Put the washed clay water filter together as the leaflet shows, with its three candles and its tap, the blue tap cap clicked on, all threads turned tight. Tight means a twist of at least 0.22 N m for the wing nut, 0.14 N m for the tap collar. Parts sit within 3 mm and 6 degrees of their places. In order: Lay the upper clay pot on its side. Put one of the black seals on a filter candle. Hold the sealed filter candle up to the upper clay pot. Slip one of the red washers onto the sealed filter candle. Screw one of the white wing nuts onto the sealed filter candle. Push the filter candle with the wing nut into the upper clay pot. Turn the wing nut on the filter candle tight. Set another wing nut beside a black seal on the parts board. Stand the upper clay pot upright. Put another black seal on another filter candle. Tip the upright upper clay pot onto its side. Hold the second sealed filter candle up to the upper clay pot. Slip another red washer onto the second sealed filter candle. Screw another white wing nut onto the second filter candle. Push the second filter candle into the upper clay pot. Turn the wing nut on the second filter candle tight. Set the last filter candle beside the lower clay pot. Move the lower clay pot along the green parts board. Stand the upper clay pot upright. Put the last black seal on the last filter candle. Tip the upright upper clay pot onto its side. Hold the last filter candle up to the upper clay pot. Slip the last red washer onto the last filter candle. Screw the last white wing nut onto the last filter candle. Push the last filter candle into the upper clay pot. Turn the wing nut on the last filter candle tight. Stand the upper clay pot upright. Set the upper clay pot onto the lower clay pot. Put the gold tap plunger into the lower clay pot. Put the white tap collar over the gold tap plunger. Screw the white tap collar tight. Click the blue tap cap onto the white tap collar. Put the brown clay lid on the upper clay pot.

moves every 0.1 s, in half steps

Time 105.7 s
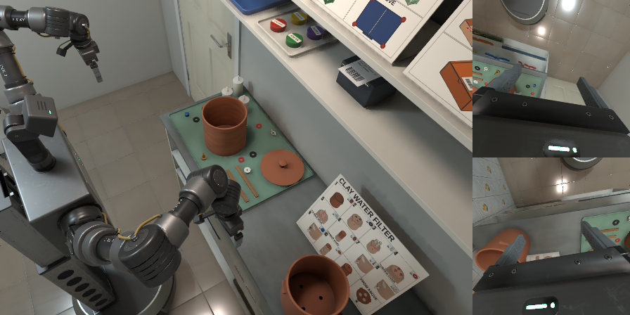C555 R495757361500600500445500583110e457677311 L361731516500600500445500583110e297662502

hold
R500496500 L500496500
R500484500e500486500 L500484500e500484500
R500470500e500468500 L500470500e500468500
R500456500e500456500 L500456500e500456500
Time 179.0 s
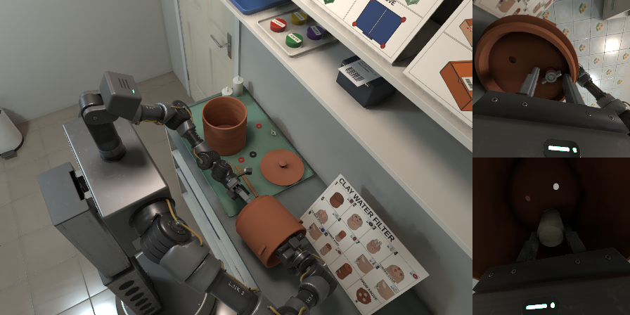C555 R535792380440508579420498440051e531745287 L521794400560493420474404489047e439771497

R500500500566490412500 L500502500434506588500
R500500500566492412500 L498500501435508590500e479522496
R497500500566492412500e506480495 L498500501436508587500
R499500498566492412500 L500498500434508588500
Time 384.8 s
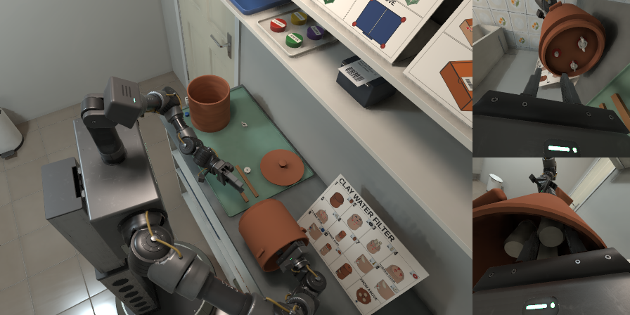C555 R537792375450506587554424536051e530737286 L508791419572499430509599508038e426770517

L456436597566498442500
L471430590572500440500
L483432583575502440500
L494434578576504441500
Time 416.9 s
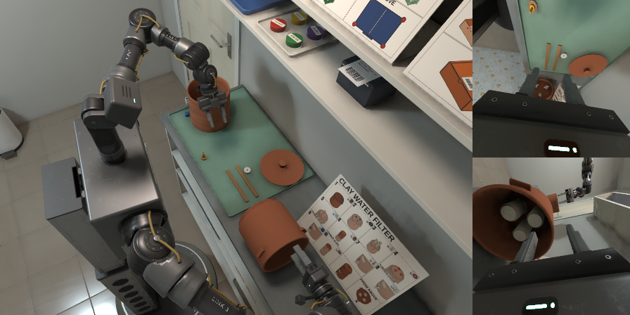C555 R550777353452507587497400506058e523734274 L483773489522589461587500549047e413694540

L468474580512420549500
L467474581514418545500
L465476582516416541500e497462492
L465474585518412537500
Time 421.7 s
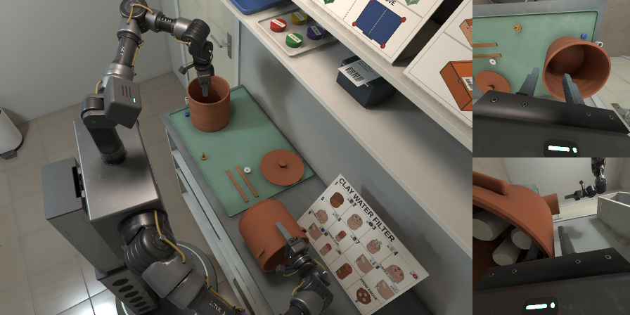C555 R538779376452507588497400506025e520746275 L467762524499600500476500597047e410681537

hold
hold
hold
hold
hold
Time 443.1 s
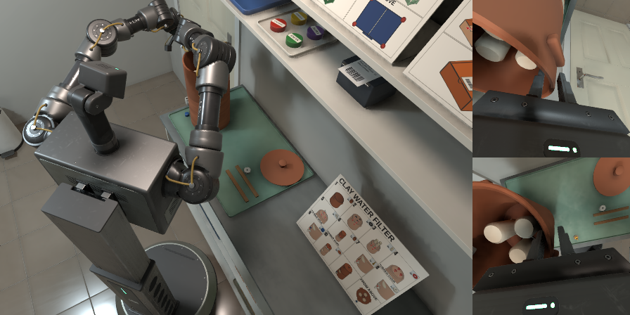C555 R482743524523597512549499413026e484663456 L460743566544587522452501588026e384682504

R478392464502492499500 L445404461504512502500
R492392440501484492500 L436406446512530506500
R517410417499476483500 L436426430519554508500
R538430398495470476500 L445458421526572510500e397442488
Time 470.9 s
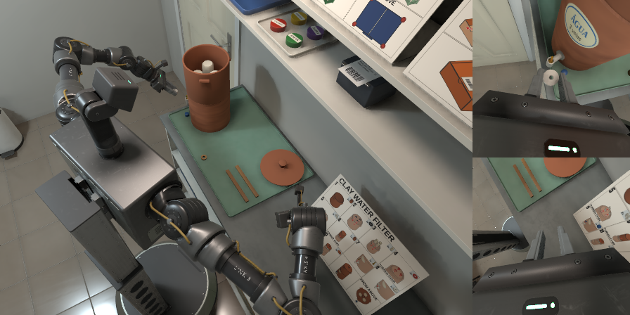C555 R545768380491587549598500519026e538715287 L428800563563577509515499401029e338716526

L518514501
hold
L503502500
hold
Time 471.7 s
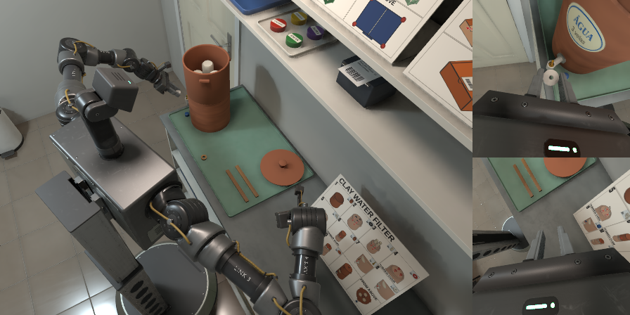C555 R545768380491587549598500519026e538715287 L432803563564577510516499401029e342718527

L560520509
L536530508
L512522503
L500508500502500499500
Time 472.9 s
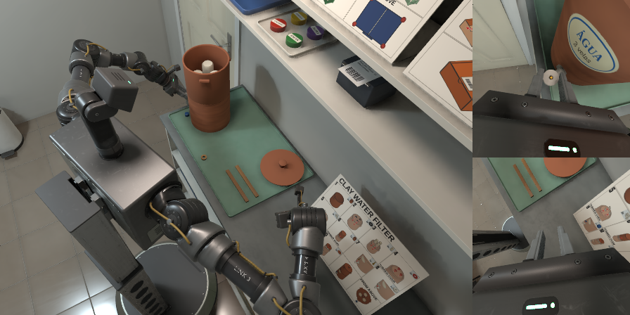C555 R545768380491587549598500519026e538715287 L441808565564577510515500401029e351721530

L502504499
L500506500
L500508500
L498508501
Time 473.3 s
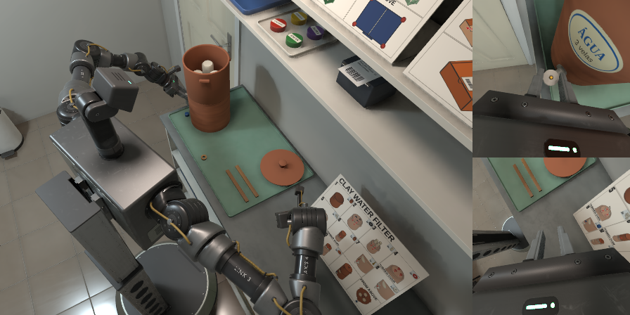C555 R545768380490587549598500519026e538715287 L441809565563577510515500401029e351722530

L500508500
L500508500
L500510500
L500510500
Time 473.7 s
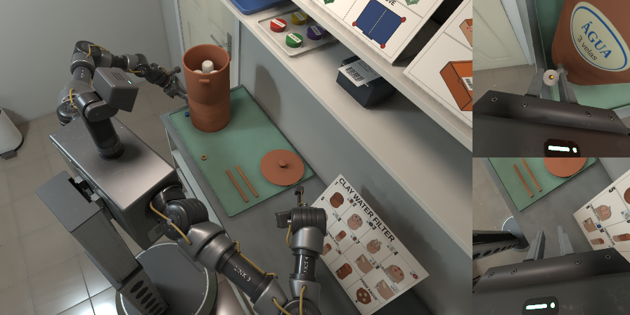C555 R545768380490587549598500519026e538715287 L441811565564577510515500401029e352723530

L500510500
L500500500
hold
hold
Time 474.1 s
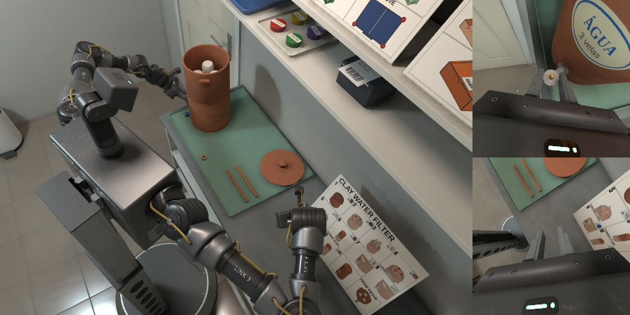C555 R545768380490587549598500519026e538715287 L441812565563577510515500401029e352724530

hold
hold
hold
hold
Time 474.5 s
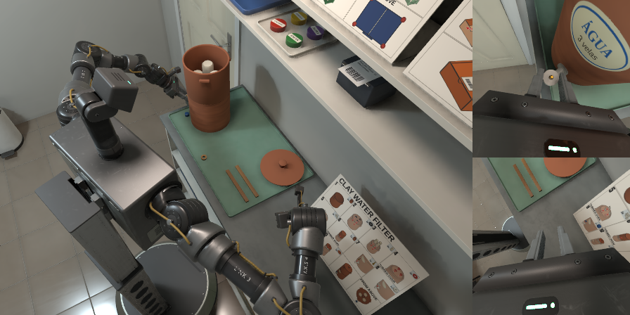C555 R545768380491587549598500519026e538715287 L441811565564577510515500401029e352723530

L500504500
L499506498
L499508498
L500510500
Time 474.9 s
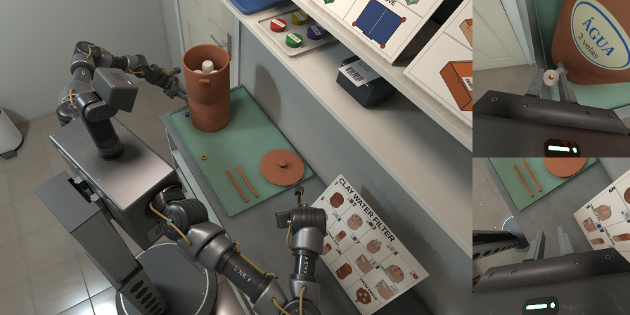C555 R545768380491587549598500519026e538715287 L441812565564577510515500401029e352724530

hold
L500504500
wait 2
L500504500500510500500
L500506500500522500500
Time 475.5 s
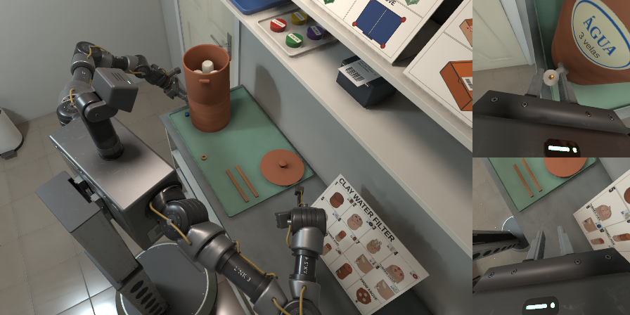C555 R545768380491587549598500519026e538715287 L441812565564576509513500401029e352724530

L500506500501532502500
L502506499500536503500
L502506499500538503500
L502506499500540500500
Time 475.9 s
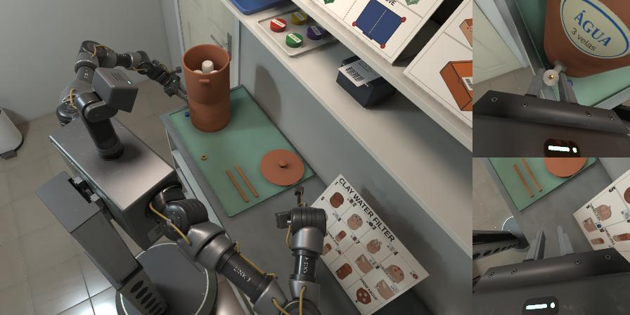C555 R545768380491587549598500519026e538715287 L441812564564577493490500401029e358723531

L500506497500540500500
L502506499501540502500
L502506499501540502500
L502508499500538500500
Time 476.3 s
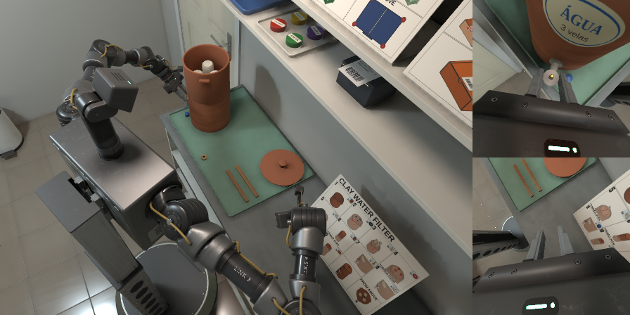C555 R545768380491587549598500519026e538715287 L441812564560577476463500407029e368723532

L502508499500538500500
L500508500500538500500
L500506500501534502500
L500506500501528502500
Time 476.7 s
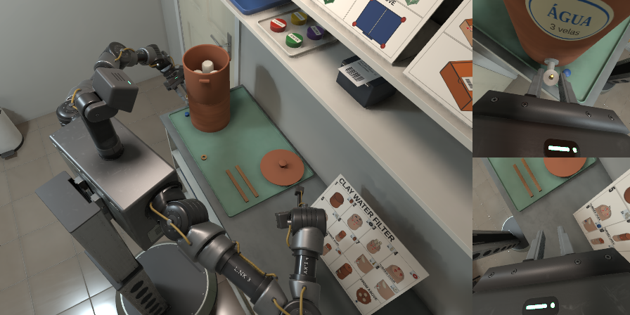C555 R545768380491587549598500519026e538715286 L441812564552576461440500420029e381725531

L500506500500518500500
hold
hold
hold
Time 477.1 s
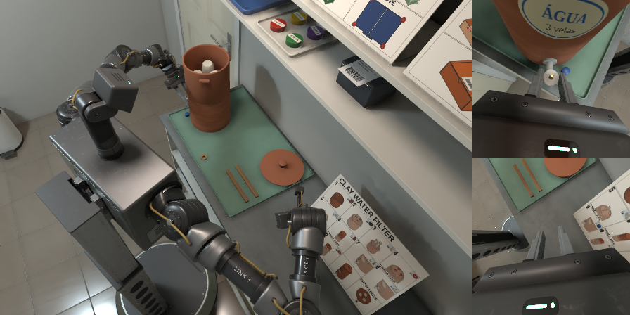C555 R545768379491587549598500519026e538715287 L441812564549576457434500425029e385727530

hold
L501502502
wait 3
L500500500
hold
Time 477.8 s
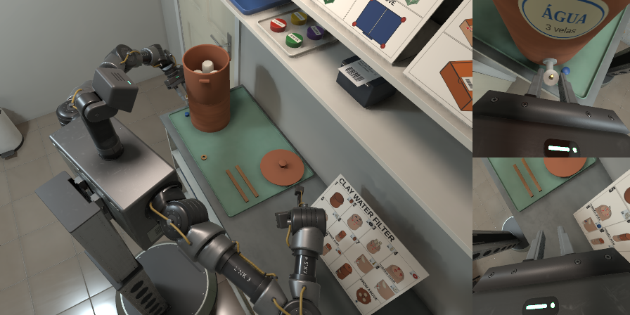C555 R545768380490587549598500519026e538715287 L441812564548576457434500425029e385727530

hold
hold
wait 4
L500500500500500500510
L500500500500500500504
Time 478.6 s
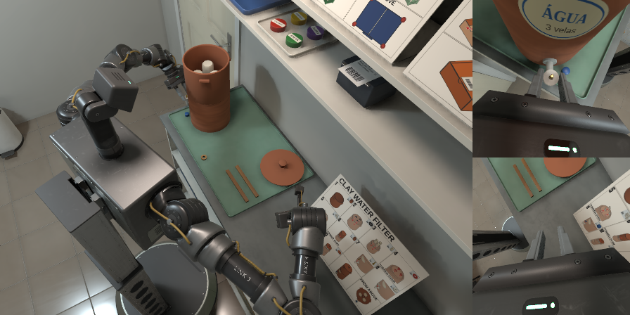C555 R545768380491587549598500519026e538715287 L441812564548576457434500425035e385727530

L500500500500498500500
L500504500500486500500
L500510503501472502500
L500508503500464500500
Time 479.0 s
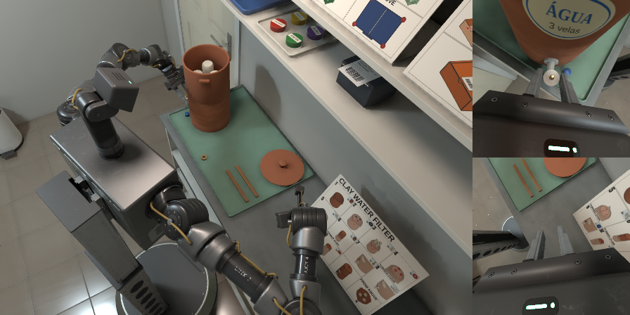C555 R545768380490587549598500519026e538715287 L441813564552577462441499419033e381726531

L500504503502458499500
L500502500502456499500
L500500500500458500500
L502500496500472500500
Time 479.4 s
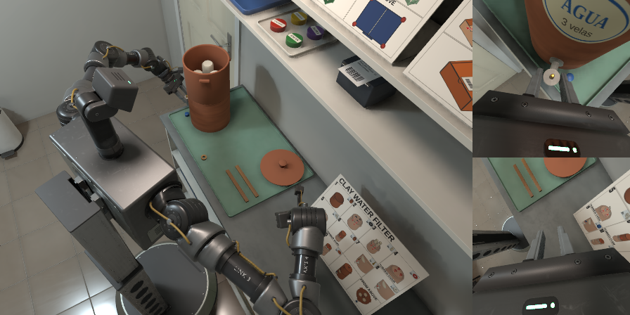C555 R545768380490587549598500519026e538715287 L441814564561577479467500405033e366724531

L505500494
L517500489
L527500489
L525500496
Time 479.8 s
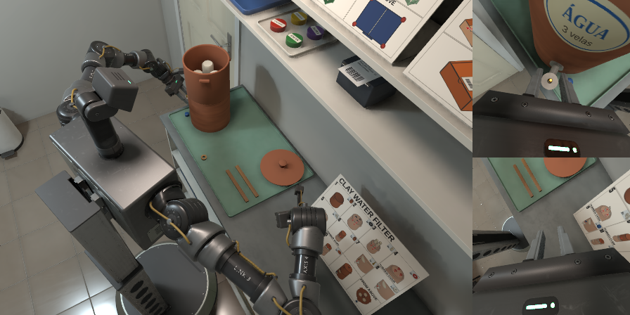C555 R545768380491587549598500519026e538715287 L443814563562577483473500404033e365724531

L514500505
L493500513
L475500514
L464500515
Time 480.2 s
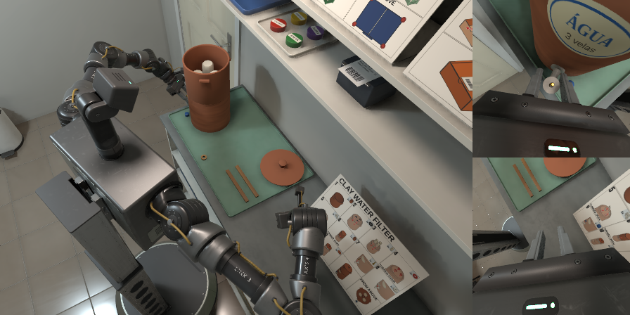C555 R545768379490587549598500519026e538715286 L444814564561577482472500404034e366725531

L461500515
L469500506
L484500495
L506500488
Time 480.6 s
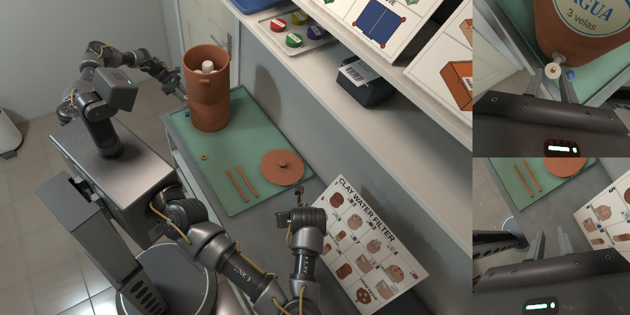C555 R545768380491587549598500519026e538715287 L438814565562577482472500404033e362724531

L526500488
L536500485
L537500486
L526500495
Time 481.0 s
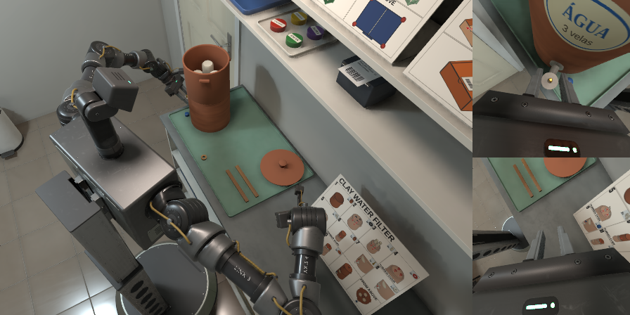C555 R545768380490587549598500519026e538715287 L443814563562577483473500404034e365725531

L514498505
L493498513
L475500514
L464500515
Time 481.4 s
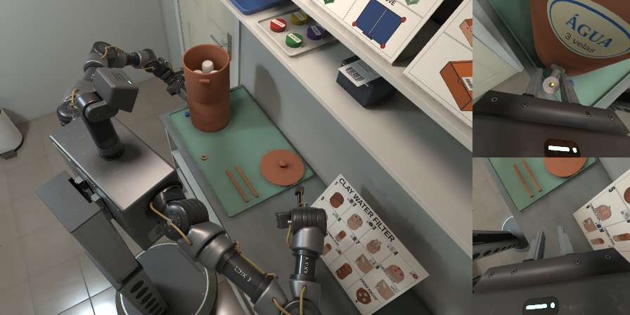C555 R545768380490587549598500519026e538715286 L444814564562577482472500404034e366725531

L461500515
L469500506
L485500494
L506500488
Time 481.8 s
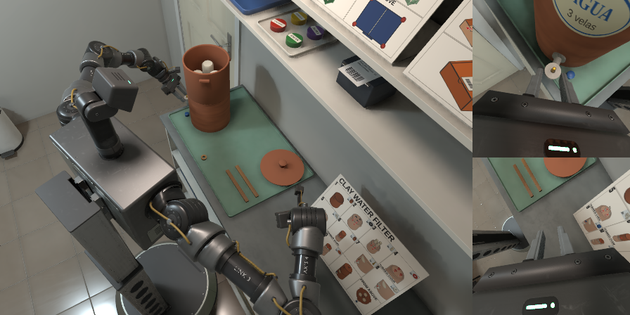C555 R545768380491587549598500519026e538715287 L438814565562577482472500404033e362724531

L526500488
L536500485
L537500486
L526500495
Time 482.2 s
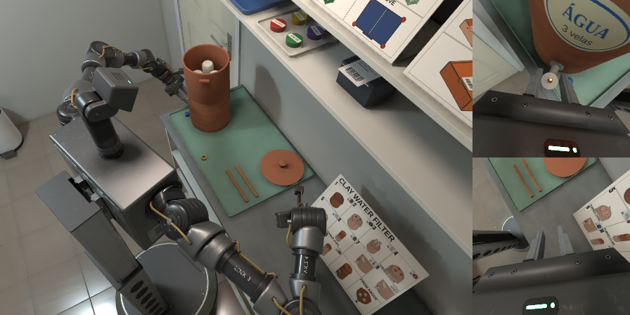C555 R545768380490587549598500519026e538715287 L443814563562577483473500404034e365725531

L514500505
L493500513
L475500514
L464500515
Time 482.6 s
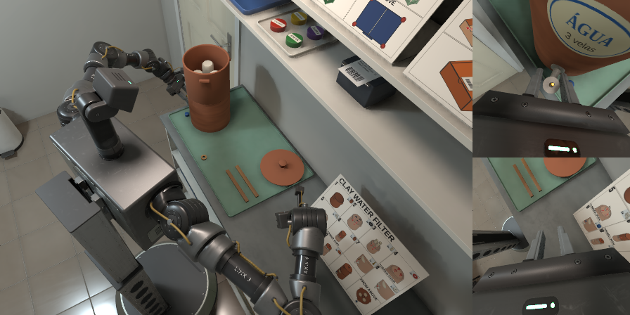C555 R545768380490587549598500519026e538715286 L444814564562577482472500404034e366725531

L461500515
L472500506
L485500494
L506500488
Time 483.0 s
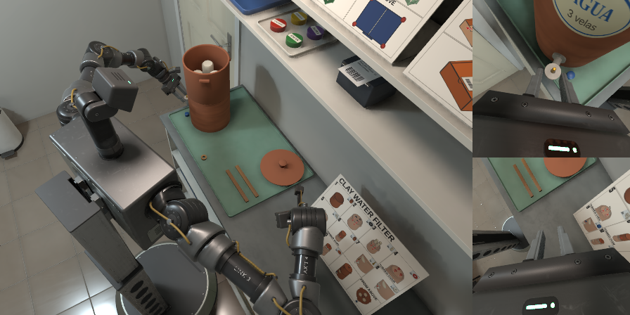C555 R545768380491587549598500519026e538715286 L438814565562577482472500404033e362724531

L525500486
L536498485
L537500486
L529500495
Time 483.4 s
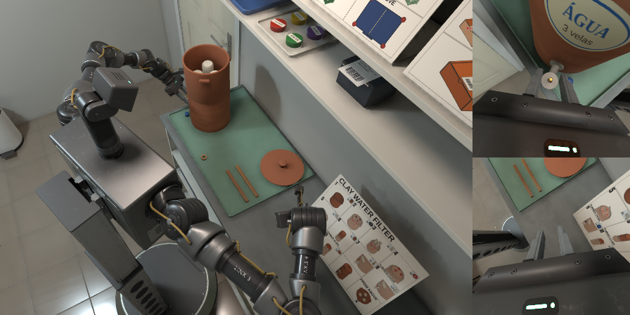C555 R545768380490587549598500519026e538715287 L443814563562577483473500404033e365725531

L514500505
L493498513
L474500512
L464500515
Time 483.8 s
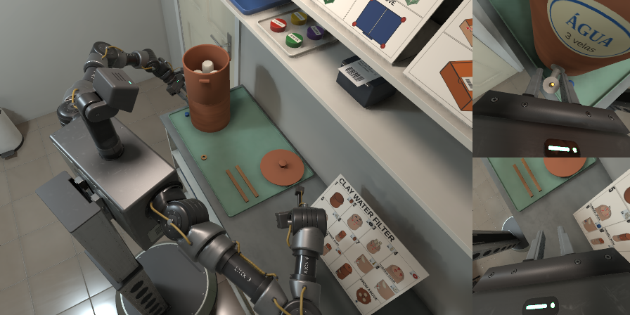C555 R545768380490587549598500519026e538715286 L444814564561577482472500404034e366725531

L461500515
L472500506
L486500495
L506500488
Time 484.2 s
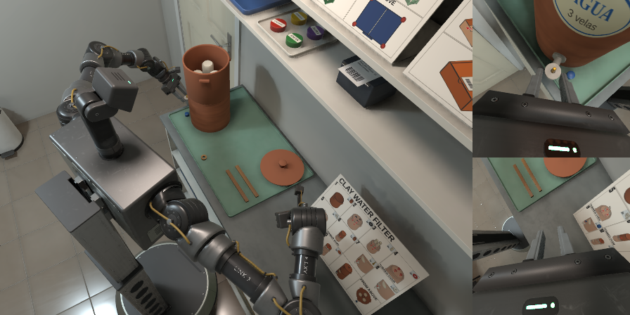C555 R545768380491587549598500519026e538715287 L438814565562577482472500404033e362725531

L525500486
L536498485
L537500486
L528500494
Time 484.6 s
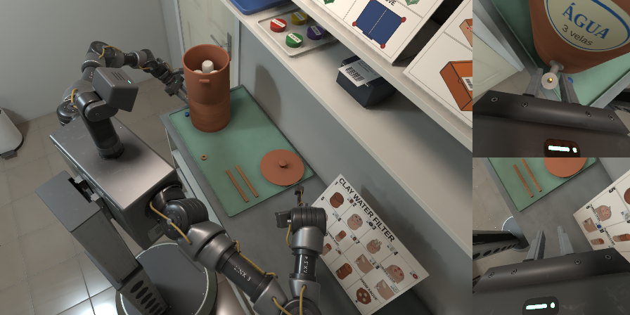C555 R545768380490587549598500519026e538715287 L443814563562577483473500404033e365725531

L516498505
L505498509
hold
hold
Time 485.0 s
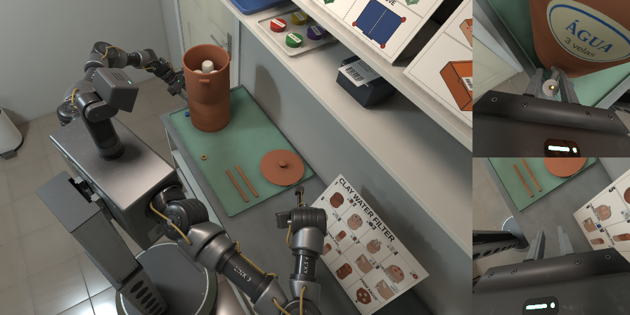C555 R545768380490587549598500519026e538715286 L446814563562577482472500404033e367725531

L485502507
L471502512
L461500515
L461500515
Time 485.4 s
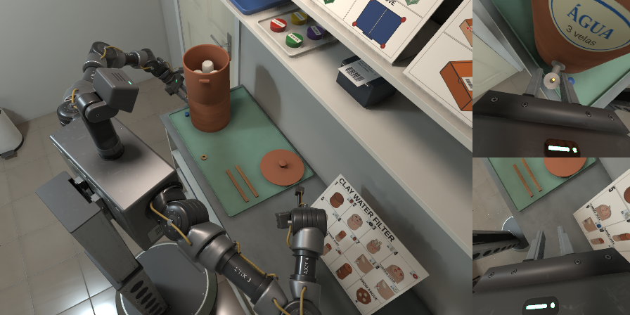C555 R545768379490587549598500519026e538715286 L442814564562577482472500404034e365725531

L474500505
L488500494
L507500487
L525500486
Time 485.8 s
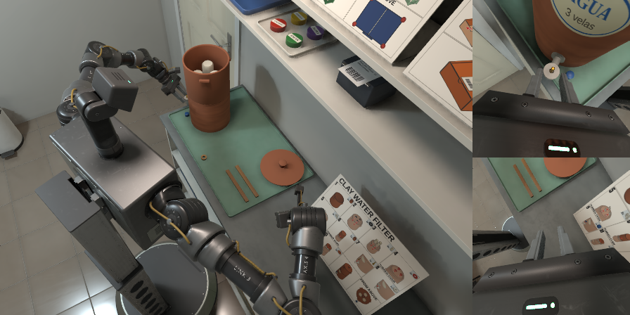C555 R545768380491587549598500519026e538715287 L438814564562577483473500404033e362725531

L536500485
L537500486
L528498496
L514498505
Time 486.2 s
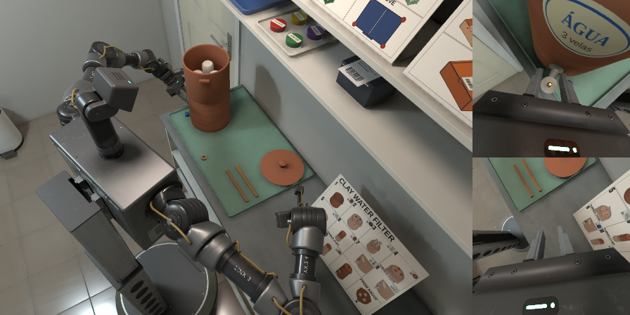C555 R545768380490587549598500519026e538715287 L445814563562577482472500404033e366725531

L490500513
L473502514
L463502514
L461500515
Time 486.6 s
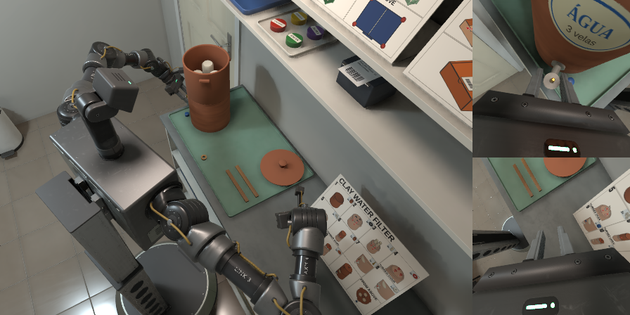C555 R545768379490587549598500519026e538715286 L442814564562577482472500404034e365725531

L474500505
L488500494
L509500485
L525498486
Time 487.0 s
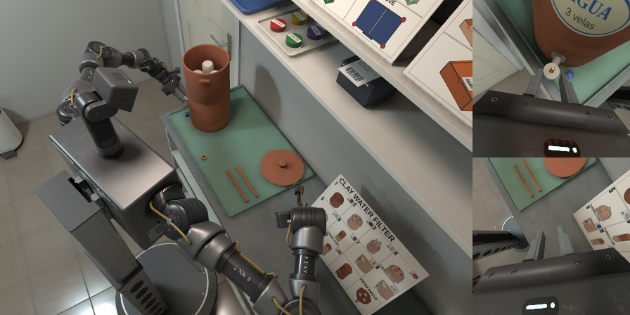C555 R545768380491587549598500519026e538715287 L438814564562577482472500404033e362725531

L536498485
L537498486
L529500495
L512500506
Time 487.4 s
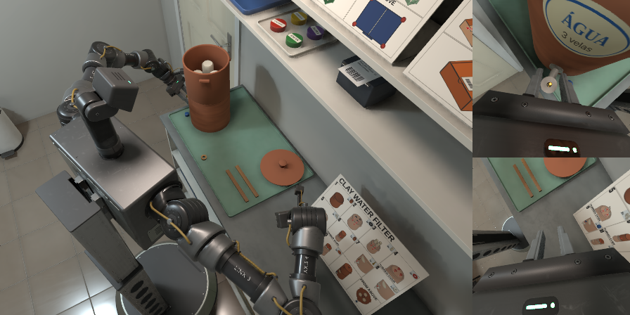C555 R545768380490587549598500519026e538715287 L445814563562577482472500404033e366725531

L490500513
L473500514
L464500515
L463500514
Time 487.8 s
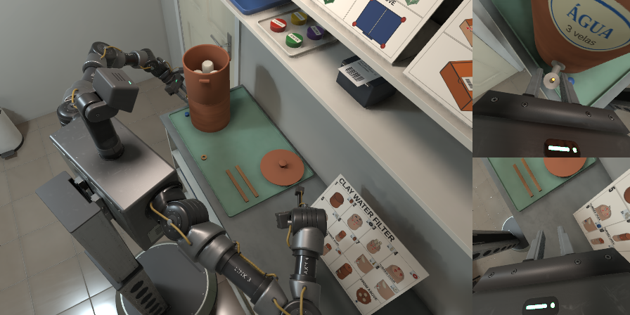C555 R545768379490587549598500519026e538715286 L442814564562577482472500404034e365725531

L474500505
L488500494
L507500487
L526498485
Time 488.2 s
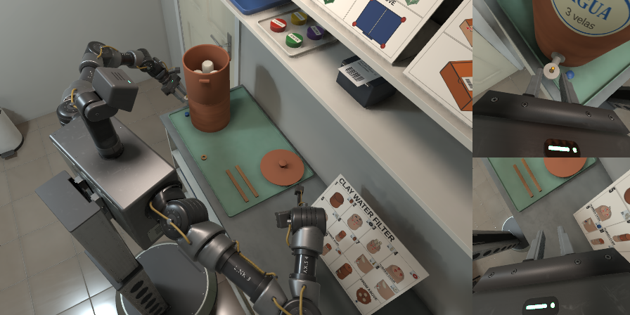C555 R545768380491587549598500519026e538715287 L438814564562577483472500404034e362725531

L539498485
L539500485
L528500496
L510500507
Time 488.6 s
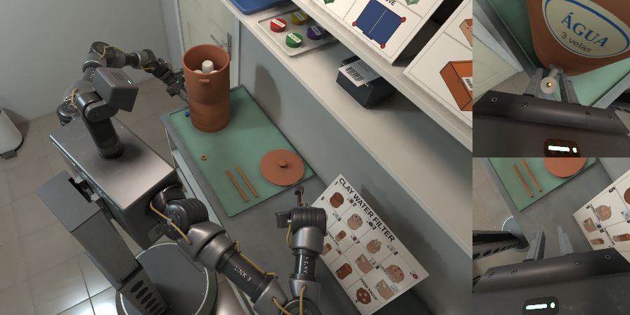C555 R545768380490587549598500519026e538715287 L444814563562577482472500404033e366725531

L490500513
L473500514
L464500515
L461500515
